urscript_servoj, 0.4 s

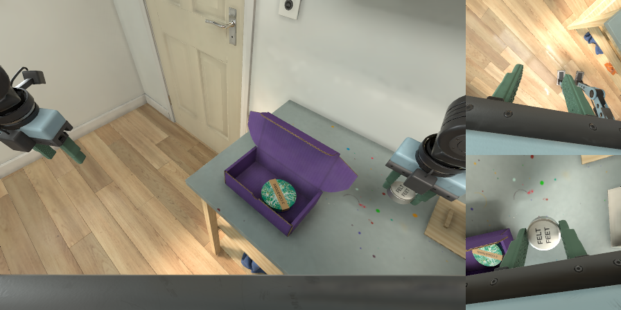R joints 85 73 -76 128 73 -93 100, 373 -356 200, 12 -14 -98, -71 -70 1, 46. L joints 85 68 -66 114 82 -94 35, 432 358 246, 13 0 -99, -16 -99 -2, 60. Torso joints 496. Base. Head 0 50. Camera 119 0 616, 65 0 -76, 0 -100 0
servoj([1.4798, 1.2667, -1.3340, 2.2366, 1.2748, -1.6225, 1.7401]) # right
rq_move(148) # right
servoj([1.4818, 1.1860, -1.1510, 1.9982, 1.4271, -1.6471, 0.6084]) # left
rq_move(117) # left
set_torso([0.496])
set_base([0.000, 0.000, 0.0000])
set_head([0.0010, 0.8699])

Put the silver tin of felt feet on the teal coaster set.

servoj([1.5001, 0.9183, -1.4217, 2.2624, 1.2140, -1.7244, 2.0921]) # right
rq_move(162) # right
servoj([1.4835, 1.1857, -1.1499, 1.9980, 1.4277, -1.6479, 0.6083]) # left
set_base([0.000, 0.000, 0.0001])
